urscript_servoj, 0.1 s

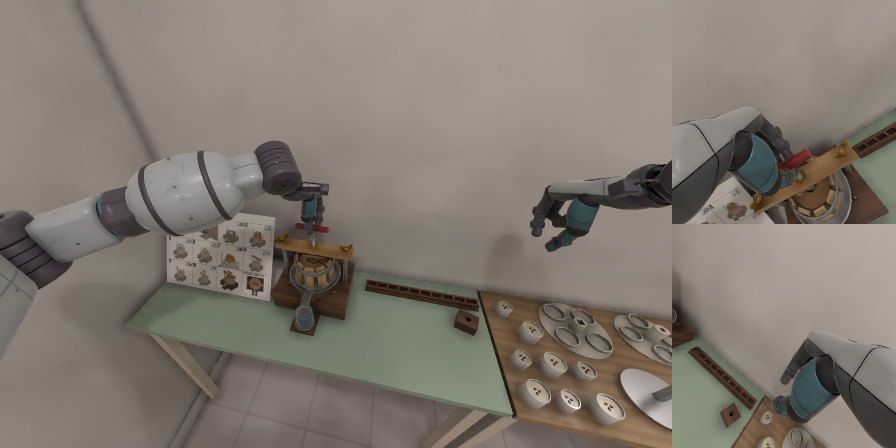R joints 109 84 -87 123 73 -65 38, 592 -401 404, 0 1 -100, 100 9 0, 11, tips 22 36 153, 23 80 155, 8 54 93. L joints 87 49 -73 113 53 -77 57, 696 138 306, -4 -1 -100, -99 12 4, 12, tips 22 -41 153, 34 -73 154, 9 -73 154. Torso joints 537. Base. Head 6 38. Camera 154 9 747, 78 8 -62, 11 -99 0
servoj([1.8959, 1.4671, -1.5251, 2.1454, 1.2731, -1.1332, 0.6580]) # right
rq_move(232) # right
set_thumb([0.022, 0.036, 0.153]) # right
set_index([0.023, 0.080, 0.155]) # right
set_middle([0.008, 0.054, 0.093]) # right
servoj([1.5111, 0.8482, -1.2737, 1.9779, 0.9240, -1.3517, 0.9939]) # left
rq_move(229) # left
set_thumb([0.022, -0.041, 0.153]) # left
set_index([0.034, -0.073, 0.154]) # left
set_middle([0.009, -0.073, 0.154]) # left
set_torso([0.537])
set_base([0.000, 0.000, 0.0000])
set_head([0.1063, 0.6674])

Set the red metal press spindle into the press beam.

servoj([1.8969, 1.4665, -1.5242, 2.1461, 1.2729, -1.1346, 0.6589]) # right
rq_move(231) # right
set_thumb([0.021, 0.035, 0.153]) # right
servoj([1.5061, 0.8690, -1.2673, 1.9619, 0.9948, -1.2627, 0.8171]) # left
rq_move(255) # left
set_thumb([0.024, -0.063, 0.145]) # left
set_index([0.031, -0.062, 0.150]) # left
set_middle([0.008, -0.062, 0.149]) # left
set_base([0.000, 0.000, 0.0003])
